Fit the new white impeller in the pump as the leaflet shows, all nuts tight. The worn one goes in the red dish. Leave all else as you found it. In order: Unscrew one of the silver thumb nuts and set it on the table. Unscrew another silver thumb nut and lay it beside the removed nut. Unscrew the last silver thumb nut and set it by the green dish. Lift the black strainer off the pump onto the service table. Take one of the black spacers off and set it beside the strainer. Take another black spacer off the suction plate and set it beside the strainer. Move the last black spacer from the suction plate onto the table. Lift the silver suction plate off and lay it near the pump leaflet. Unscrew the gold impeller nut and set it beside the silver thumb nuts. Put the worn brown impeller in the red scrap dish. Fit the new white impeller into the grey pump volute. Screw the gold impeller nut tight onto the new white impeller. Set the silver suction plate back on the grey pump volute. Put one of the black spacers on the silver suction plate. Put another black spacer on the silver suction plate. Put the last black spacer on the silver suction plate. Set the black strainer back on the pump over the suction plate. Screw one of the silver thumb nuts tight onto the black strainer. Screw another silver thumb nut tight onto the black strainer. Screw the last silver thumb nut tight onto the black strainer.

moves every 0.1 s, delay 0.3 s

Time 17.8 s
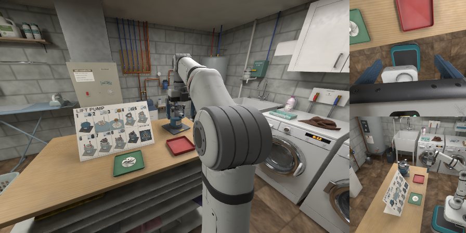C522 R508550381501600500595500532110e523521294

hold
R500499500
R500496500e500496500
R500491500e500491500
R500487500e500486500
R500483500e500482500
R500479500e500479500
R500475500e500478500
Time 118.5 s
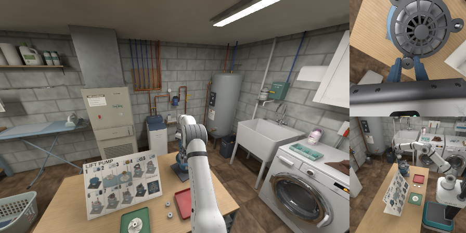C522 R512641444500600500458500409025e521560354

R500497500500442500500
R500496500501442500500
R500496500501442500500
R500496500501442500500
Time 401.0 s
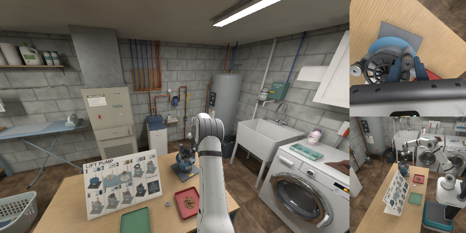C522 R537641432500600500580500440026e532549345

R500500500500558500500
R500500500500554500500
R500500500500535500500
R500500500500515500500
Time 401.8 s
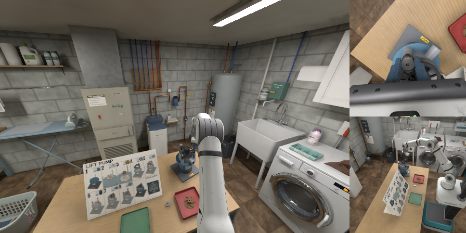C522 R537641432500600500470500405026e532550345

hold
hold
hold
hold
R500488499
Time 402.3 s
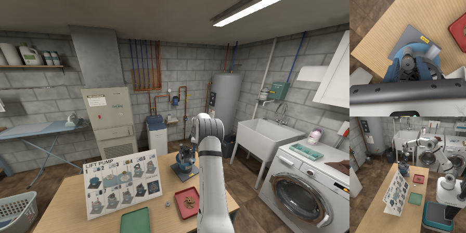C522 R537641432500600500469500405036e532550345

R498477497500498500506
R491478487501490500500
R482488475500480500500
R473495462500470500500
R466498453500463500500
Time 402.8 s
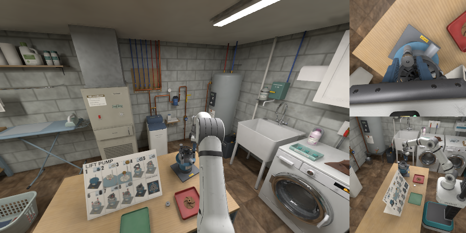C522 R537637431500600500470500405036e532548343

R463499447500459500500
R463500446499458500500
R463506448499457500500
R464514449499456500500
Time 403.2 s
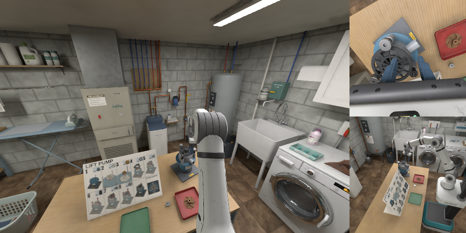C522 R527634417500600501509500400042e527538331

R466525452500456500500
R469534456500456500500
R471540459499457500500
R472542461499458500500
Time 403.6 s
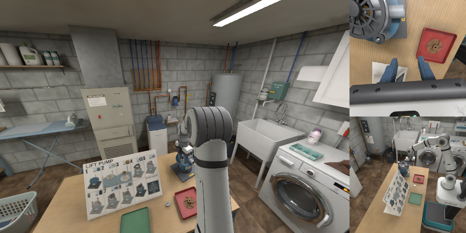C522 R512636395501600500565500424042e522529316

R473543461499458501500
R474544462500458501500
R478546469500459500500
R484547477500461500500
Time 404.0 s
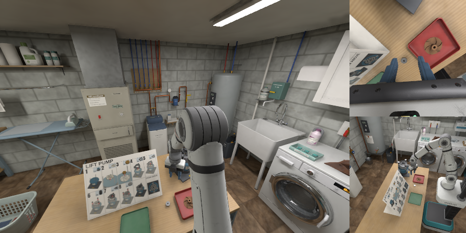C522 R500652378501600500597499477042e516528313

R491540488500469500500
R497529495500479500500
R500514499500489500500
hold
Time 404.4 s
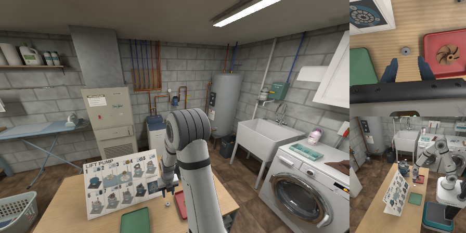C522 R491671364500600500594499535042e508533320

hold
hold
R500511501
R501521501
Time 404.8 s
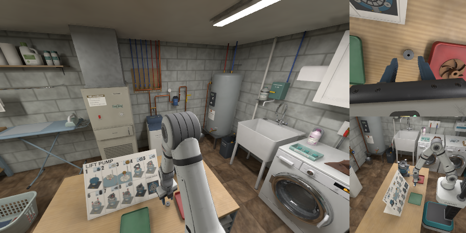C522 R490679363501600500584499554042e505536326

R501526502
R501522502
R500514500
R500505500
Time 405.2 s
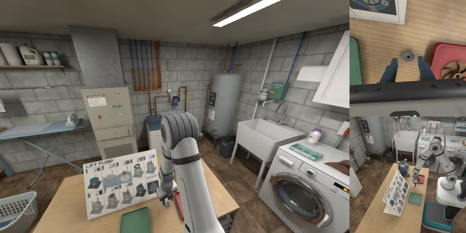C522 R490684363500600500585500553042e504539329

hold
R500499500500500500460
R500499500500500500460
R500500500500500500460
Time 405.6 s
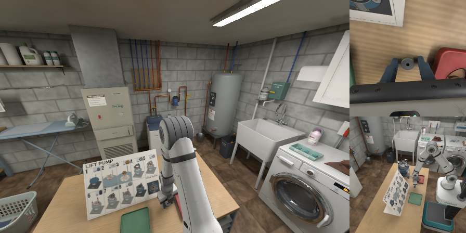C522 R490690364500600500585500553042e502543334

hold
R500500500500500500468
hold
hold
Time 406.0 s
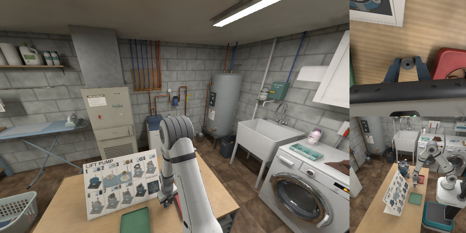C522 R490690364500600500585500553027e502543334

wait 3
R500487499
R501473500500499500500
R502460503500494501500
R504455509500486500500
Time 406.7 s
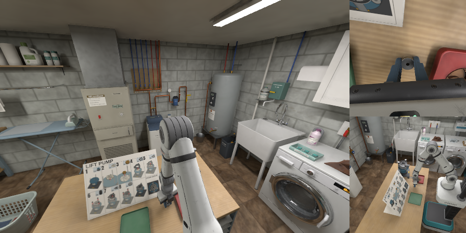C522 R490690364500600500585500553024e502543334

R508452519500472500500
R512452527500459500500
R515452532500452500500
R516453534500448499500
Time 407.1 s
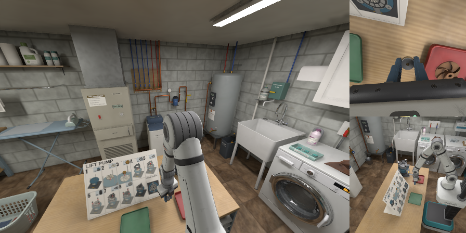C522 R491675365500600500579500561024e507535324

R516453534500447499500
R516453534500447500500
R516454534500447500500
R516457536501446500500
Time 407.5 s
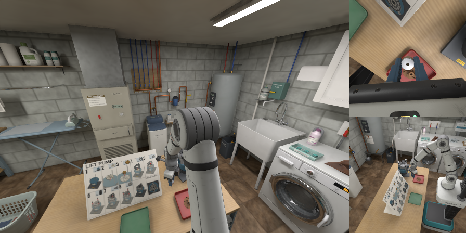C522 R496655378500600500526500597024e515529316

R518466540501446500500
R520475543500447500500
R521486545500450500500
R520494544501455500500
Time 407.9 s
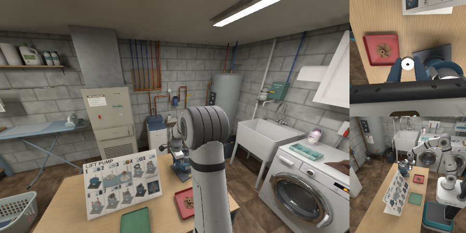C522 R503636392500600500452500588024e519528315

R516499534501465500500
R511500523501476500500
R506500511501488500500
hold
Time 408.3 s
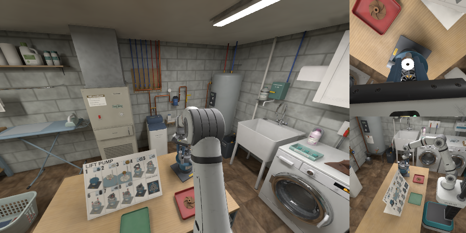C522 R511629410500600499406500535024e521534325

hold
hold
hold
hold
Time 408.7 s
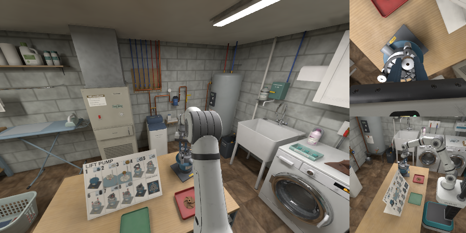C522 R514629417500600500401500513024e522537330

R499511500
R499521500
R500524500
R500518500
R500513500
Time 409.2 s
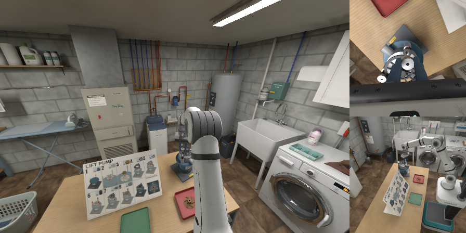C522 R514630417500600500401500514024e522537331

R500511499
R500507500
hold
hold
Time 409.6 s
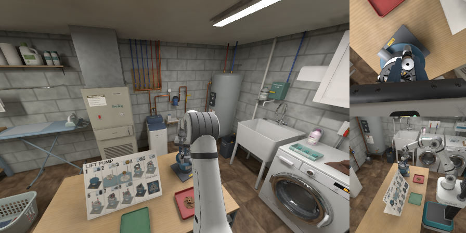C522 R514639417500600500401500514024e522539333

R500501500500523500500
R500502500500546500500
R500502500500557500500
R500502500500558500500
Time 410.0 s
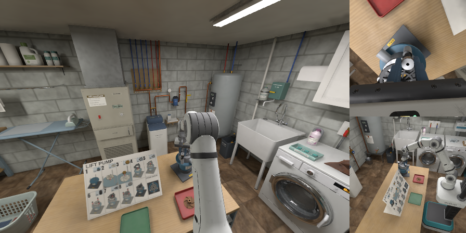C522 R514640417500600500401500514024e522540334

R500502500500559500500
R500502500499559500500
R500502500499559500500
R500502500500559500500
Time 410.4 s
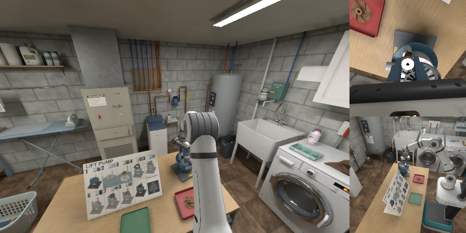C522 R514640417500600500435500576024e522540334

R500502500500559501500
R500502500500558501500
R500502500500558500500
R500502500499559500500
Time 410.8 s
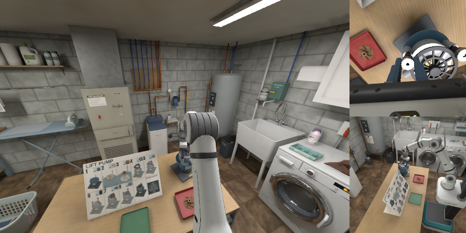C522 R514640417501600500512500599024e522540334

R500502500499559501500
R500502500500559501500
R500502500500559501500
R500502500500559501500
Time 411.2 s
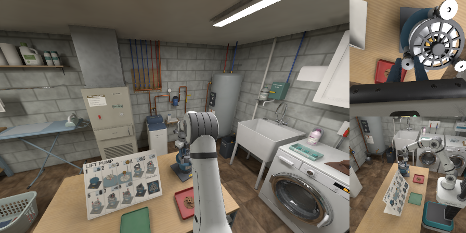C522 R514640417501600500582499558024e522540334

R500502500500559501500
R500502500500559501500
R500502500500559501500
R500502500500559501500
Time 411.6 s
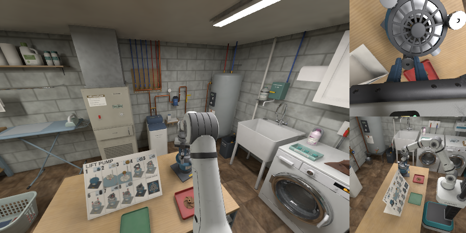C522 R514640417501600500598499478024e522540334

R499502500500558501500
R499502500500558501500
R499502500500559501500
R499502500500559501500
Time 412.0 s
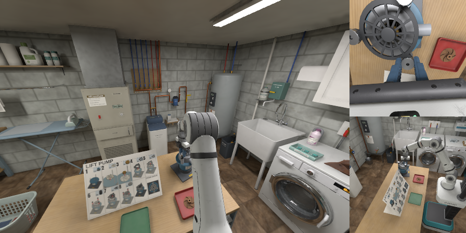C522 R514640417501600500549500413024e522540334

R499502500500559500500
R499502500500559500500
R499502500500559501500
R500502500500555500500
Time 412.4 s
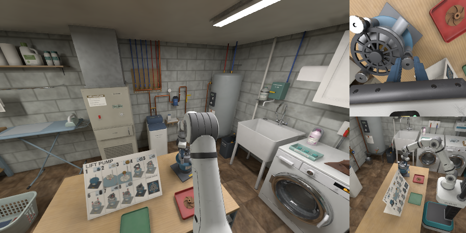C522 R514640417500600500469500405024e522540334

R500502500500536500500
hold
hold
hold
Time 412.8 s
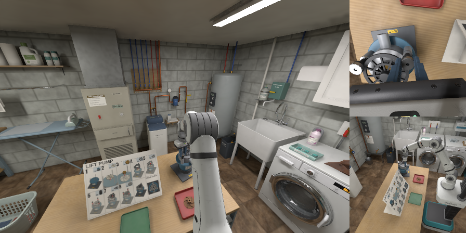C522 R514640417500600500409500458024e522540334

R500501500500500500510
R500500500500497500500
R500500500500477500500
R500499500500456500500
R500499500500445500500
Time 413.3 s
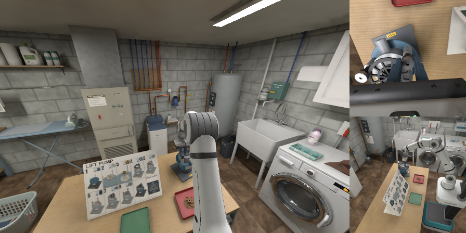C522 R514640417500600500405500469024e522540334

R500499500500442500500
R500500500500442500500
R500500500500442500500
R500500500500442500500
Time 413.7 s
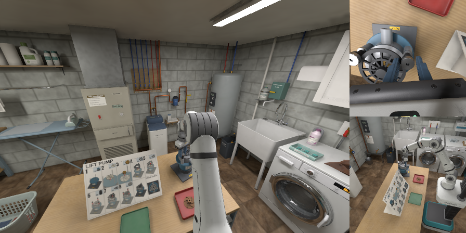C522 R514640417501600500432500426034e522540334

R500500500500442500500
R500500500500442500500
R500499499500442500500
R500499499500442500500
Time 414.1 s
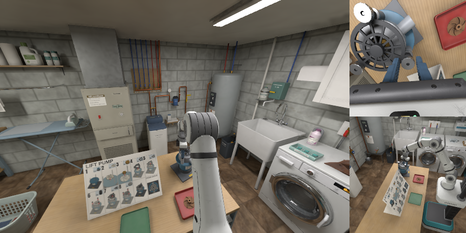C522 R514640417501600500510500400034e522540334

R500500500500442500500
R500500500500442500500
R500500500500442500500
R500500500500442500500
